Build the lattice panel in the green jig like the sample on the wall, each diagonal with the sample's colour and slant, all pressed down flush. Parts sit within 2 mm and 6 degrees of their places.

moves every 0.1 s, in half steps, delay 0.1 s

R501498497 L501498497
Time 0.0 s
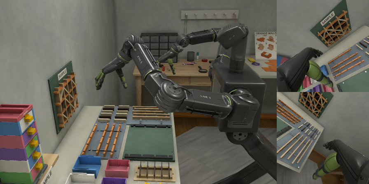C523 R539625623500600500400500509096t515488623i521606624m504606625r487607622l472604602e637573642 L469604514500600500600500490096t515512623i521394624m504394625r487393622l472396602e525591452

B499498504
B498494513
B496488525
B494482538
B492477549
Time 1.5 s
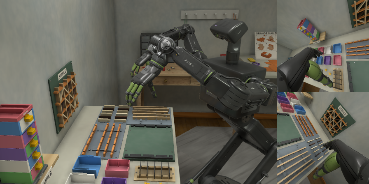C523 R505625607500600499410500456096t515488623i521606624m504606625r487607622l472604602e579573673 L502603478500600500590500543096t515512623i521394624m504394625r487393622l472396602e582591453

B495483537
B496489524
B498495511
hold
hold
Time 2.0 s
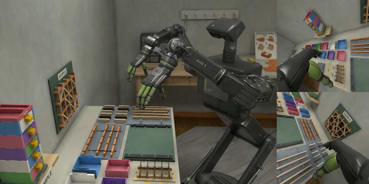C523 R499625601500600500416500446096t515488623i521606624m504606625r487607622l472604602e564573676 L511603472500600500584500554096t515512623i521394624m504394625r487393622l472396602e594591458

hold
hold
hold
R503492501 L504492499
R504478499e500482500 L503478497e500482500
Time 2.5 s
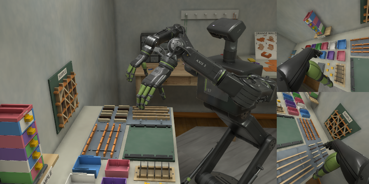C523 R499625601500600500416500446096t515488623i521606624m504606625r487607622l472604602e565573676 L511603472500600500584500553096t515512623i521394624m504394625r487393622l472396602e594591458

R503460497e500462500 L504462499e500464500
R504450499e500454500 L504450499e501452502
R504448499e500456500 L504448499e499452503
R504450499e500458500 L504450499e499456503
R502456499e500460500 L503456501e498460501
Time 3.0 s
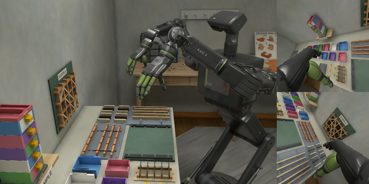C523 R499614601500600500416500446096t515488623i521606624m504606625r487607622l472604602e565564676 L511592472500600500585500553096t515512623i521394624m504394625r487393622l472396602e594582458

R503460501e500460500 L504460499e500460500
R504462499e500460500 L504462499e501460497
R504468499e498460501 L504470499e501466497
Re498476501 L504484499e501482497
hold
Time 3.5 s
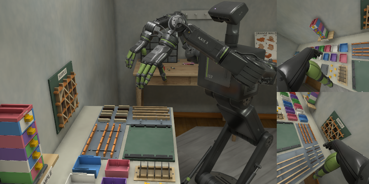C523 R499604601500600500416500446096t515488623i521606624m504606625r487607622l472604602e565553676 L511583472500600500584500554096t515512623i521394624m504394625r487393622l472396602e594571458

hold
hold
hold
hold
Rr500499500
Ri501500500m501500500r500482501l500495503
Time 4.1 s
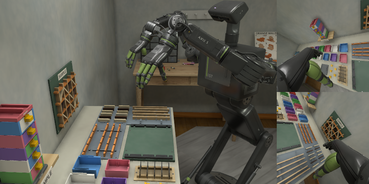C523 R499605601500600500416500446096t515488623i521606624m504606625r487607622l472604602e565552676 L511583472500600500584500554096t515512623i521394624m504394625r487393622l472396602e594571458

Ri502500500r501452490l503467506
Ri502500500m502500500r502439461l507440489
Rr502458450l507444459
Rl502473455
Rr501498482l501496474
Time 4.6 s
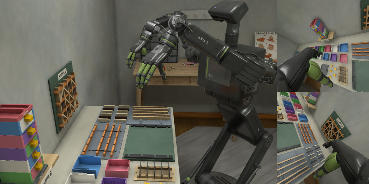C523 R499605601500600500416500446096t515488623i523606624m506606625r489541578l479538578e565552676 L511583472500600500584500554096t515512623i521394624m504394625r487393622l472396602e594570458

hold
Rt500504501i500494501m500495500r500500495l501500496 L504500499
Rt500512501i500485501m500488500 L512512492503506503500
Rt500512501i500486501m500488500 L521530482508512504500
Rt500513500i501489500m500488500 L534552469513518506500
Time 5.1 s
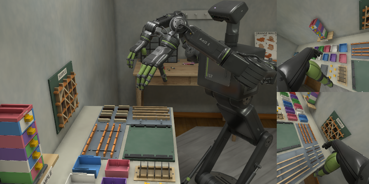C523 R499605601500600500416500446085t515496624i523594626m506598625r490540566l479539561e565552676 L512585471499600501586500551096t515512623i521394624m504394625r487393622l472396602e595572456

Rt500512500i501489500m500488500 L541568460518526508500
Rt500513500i500489500m500488500 L546576456519528510500
Rt500513500i500489500m500488500 L547578458519528510500
Rt500511500i500488500m500488500 L545578460518528508500
Rt500510500i500487500m500488500 L543576459518528508500e573556478
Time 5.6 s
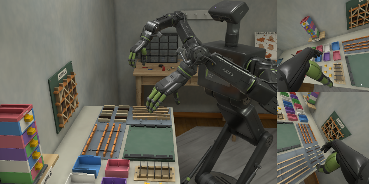C523 R499605601500600500416500446047t515516624i524577626m506579625r490540566l479539560e565552676 L523605461493598518596501529096t515512623i521394624m504394625r487393622l472396602e613590443

Rt500509500i500487500m500488500 L543576459518528508500
Rt500510500i500493500m500489500 L545578459520528508500
Rt500509500i500496500m500495500 L544578457520528510500
Rt500504500m500497500 L542578457519528510500
Ri500498499l500500499 L543578459516528509500
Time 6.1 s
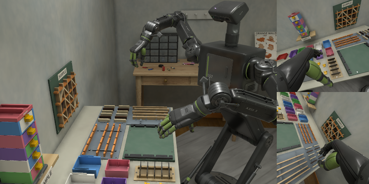C523 R499604601500600500416500446018t515530625i524563626m506563626r490540566l479539560e565553676 L534626450493593537600507503096t515512623i521394624m504394625r487393622l472396602e631606440

Rt500501500i500500499 L543578459516528509500
L539570465516526509500
L532558472513522508500
L522540479508516506500
L515524488505510502500
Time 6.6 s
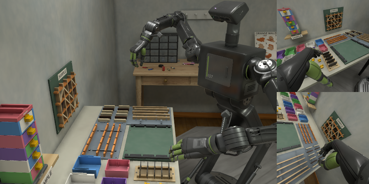C523 R499605601500600500416500446016t515531625i524562625m506562626r490540566l479539559e565553676 L543645441495586551597516482096t515512623i521394624m504394625r487393622l472396602e635616442

L507510495503506501500
hold
hold
L503498501
hold
hold
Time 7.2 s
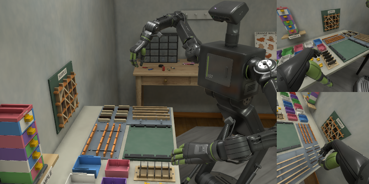C523 R499605601500600500416500446016t515531625i524562625m506562626r490540566l479539559e565552676 L545647440496585553596517479096t515512623i521394624m504394625r487393622l472396602e633618443

R503496501
R505496502 L504496501
hold
R503498501
L501498502
hold
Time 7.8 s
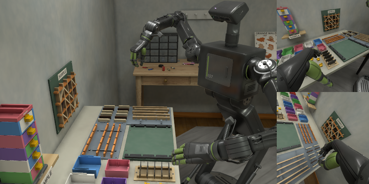C523 R500604601500600500416500446016t515531625i524562625m506562626r490540566l479539559e565552676 L545647440496585553596517479096t515512623i521394624m504394625r487393622l472396602e634618443

hold
R499498503498502501500
R491498503496504499500
R481500507493506498500e486518509
R472502510489508498500e479530514
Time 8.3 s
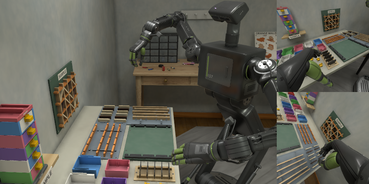C523 R498604601500600497415499447016t515531625i524562625m506562626r490540566l479539559e565553676 L545647440496585553596517479096t515512623i521394624m504394625r487393622l472396602e634618443

R462504512486512496500e478536514
R455510512483516495500e471546513
R450516514483516495500e466554512
R443522512481518494500e460558508
R438534510481520490500e455564503
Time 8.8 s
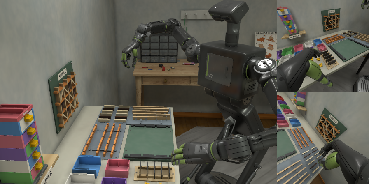C523 R486607604503598483409496459016t515531625i524562625m506562626r490540566l479539559e557564680 L545647440496585553596517479096t515512623i521394624m504394625r487393622l472396602e634618443

R436544504481520488500e447570495
R434554498483522487500e443574489
R432564488485522486500e438576480
R434574477488520483500e434574470
R437582465491518482500e432574458
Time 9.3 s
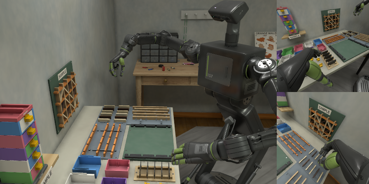C523 R469620603510594466403502476016t515531625i524562625m506562626r490540566l479539559e543584678 L545647440496585553596517479096t515512623i521394624m504394625r487393622l472396602e634618443

R443588452494516483500e431570448
R449590440498514484500e430564436
R453588428503514484500e431552425
R460584417508512487500e434546415
R468576411512510492500e440540409
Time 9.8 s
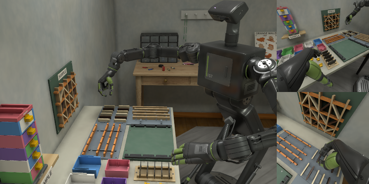C523 R452647586522589460402520491016t515531625i524562625m506562626r490540566l479539559e524601662 L545647440497585553596517479096t515512623i521394624m504394625r487393622l472396602e634618443

R473568408515508495500e443530399
R477558406516506498500e450520397
R480546407518504502500e459512396
R484532412521504505500e464502394
R485518416522504509500e473496395
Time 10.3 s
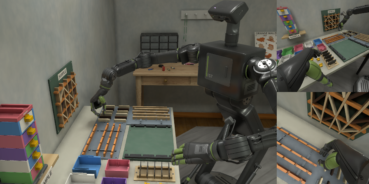C523 R444664561524593472403525500016t515531625i524562625m506562626r490540566l479539559e509609636 L545647440496585553596517479096t515512623i521394624m504394625r487393622l472396602e634618443

R485506422520502514500e480490401
R485496429519502517500e485482405
R486488437517502517500e493484413
R486480443515502518500e497484420
R487478452515502518500e502482427
